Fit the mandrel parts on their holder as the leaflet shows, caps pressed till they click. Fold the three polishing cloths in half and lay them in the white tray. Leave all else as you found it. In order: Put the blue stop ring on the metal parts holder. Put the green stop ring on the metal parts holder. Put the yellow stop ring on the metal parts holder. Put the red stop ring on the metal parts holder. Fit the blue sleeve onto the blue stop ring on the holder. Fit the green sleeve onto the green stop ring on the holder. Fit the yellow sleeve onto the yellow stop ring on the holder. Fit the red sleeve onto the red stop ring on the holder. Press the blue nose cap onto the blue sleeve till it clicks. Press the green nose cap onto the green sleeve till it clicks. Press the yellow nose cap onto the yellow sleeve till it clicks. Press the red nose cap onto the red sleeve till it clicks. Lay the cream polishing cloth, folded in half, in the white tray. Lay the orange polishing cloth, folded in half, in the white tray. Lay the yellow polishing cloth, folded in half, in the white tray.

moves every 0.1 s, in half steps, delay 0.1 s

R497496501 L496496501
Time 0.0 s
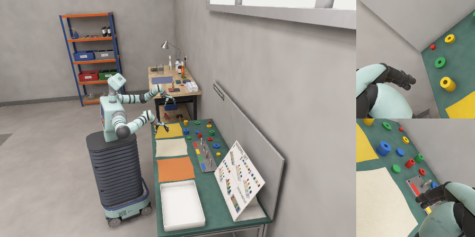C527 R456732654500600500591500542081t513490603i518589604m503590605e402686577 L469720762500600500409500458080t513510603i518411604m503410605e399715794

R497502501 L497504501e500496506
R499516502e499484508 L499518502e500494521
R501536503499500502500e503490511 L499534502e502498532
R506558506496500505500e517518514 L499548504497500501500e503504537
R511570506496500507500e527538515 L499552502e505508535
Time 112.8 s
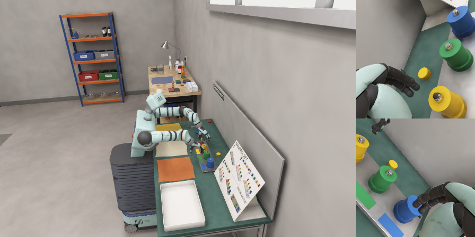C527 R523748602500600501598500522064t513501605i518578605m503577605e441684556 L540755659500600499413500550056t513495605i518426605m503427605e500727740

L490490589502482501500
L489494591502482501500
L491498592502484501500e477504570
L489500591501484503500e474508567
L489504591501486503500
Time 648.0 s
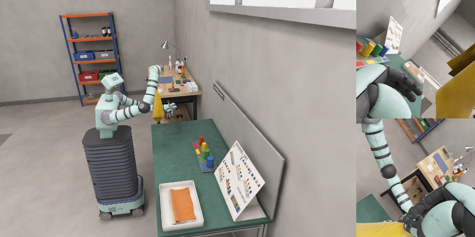C527 R446658704508600502476500597000t514538602i519544605m503545605e428671643 L459734738429498430430500571036t513485605i518437606m503436605e401740793

hold
L496498499
hold
hold
hold
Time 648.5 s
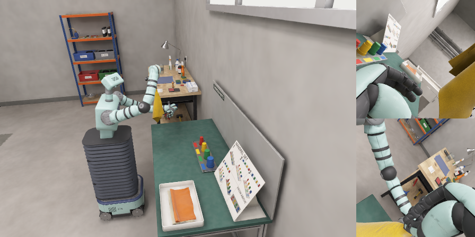C527 R445658704509600502474500597000t514538602i519544605m503545605e428671643 L459735737427497431431500573036t513485605i518437606m503436605e401740791

hold
hold
hold
hold
hold
hold
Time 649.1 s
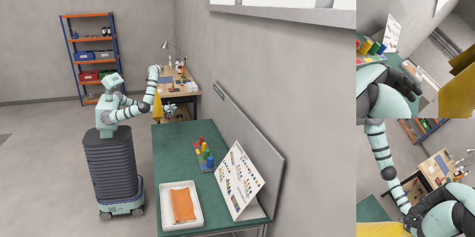C527 R445658704509600502474500597000t514538602i519544605m503545605e428671643 L459735737427497431431500573036t513485605i518437606m503436605e401740791

hold
hold
hold
hold
R497496501
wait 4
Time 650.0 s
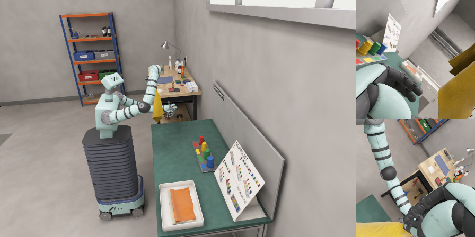C527 R445658704509600502474500597000t514538602i519544605m503545605e428671643 L459735737427497431431500573036t513485605i518437606m503436605e401740791

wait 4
L495498496500502500500t500497500i500503500m500501500
L494500492497504501500t500492499i500505499m500503499
L494502485496506505500t500497500i500502500m500501500e511500474
L494504481496508505500t500501500m500501500e510500468
L491504476496508507500t500503500i500498500e510498468
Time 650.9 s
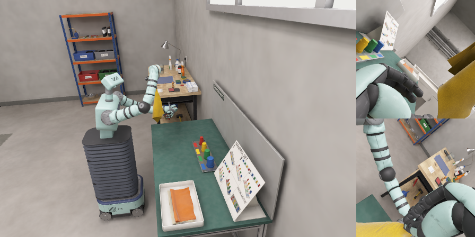C527 R445658704509600502474500597000t514538602i519544605m503545605e428671643 L458736735425494434434500575029t513480604i518440605m503438605e402741789

L489504475496510507500t500502500e510496468
L489506475494510506500
L492508474493510508500
L492506474493510508500
L489506475494510506500
